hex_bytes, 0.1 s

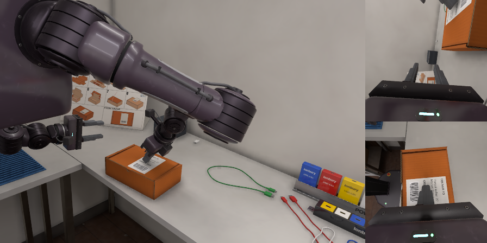R -84 500 893, -41 85 33, 58 -3 82, 0. L -264 438 969, 76 11 64, -6 99 -9, 40. Base. Camera 1387, 3 37 93, 100 -8 0

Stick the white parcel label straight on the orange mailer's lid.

7E37E1829800800800F8F7ED7EF7F4800800800A26800800800
